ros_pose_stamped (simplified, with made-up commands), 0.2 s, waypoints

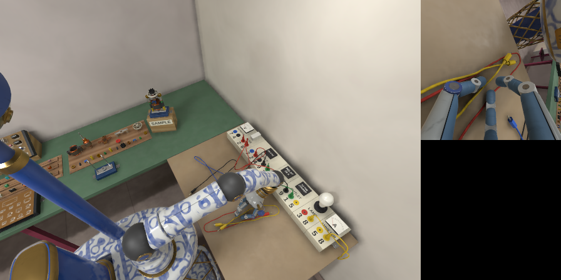R 449 14 26, -75 -1 -66, -35 86 38, 21, tips 0 -18 146, 16 10 147, -16 9 146. Base. Camera 233 -305 1052, 24 60 -76, 88 -47 -10
pose: {position: {x: 0.4493, y: 0.0143, z: 0.0259}, orientation: {x: 0.245, y: -0.878, z: -0.107, w: 0.397}}
gripper: {position: 0.0207}
thumb: {thumb_x: 0.0000, thumb_y: -0.0183, thumb_z: 0.1463}
index: {index_x: 0.0158, index_y: 0.0095, index_z: 0.1466}
middle: {middle_x: -0.0159, middle_y: 0.0091, middle_z: 0.1464}
base: {forward: 0.0000, left: 0.0000, turn_left: 0.000}

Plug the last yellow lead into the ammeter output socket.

pose: {position: {x: 0.4494, y: 0.0143, z: 0.0187}, orientation: {x: 0.246, y: -0.879, z: -0.106, w: 0.395}}
gripper: {position: 0.0173}
thumb: {thumb_x: 0.0000, thumb_y: -0.0163, thumb_z: 0.1463}
index: {index_x: 0.0138, index_y: 0.0075, index_z: 0.1466}
middle: {middle_x: -0.0139, middle_y: 0.0081, middle_z: 0.1464}
base: {forward: 0.0000, left: 0.0001, turn_left: 0.000}
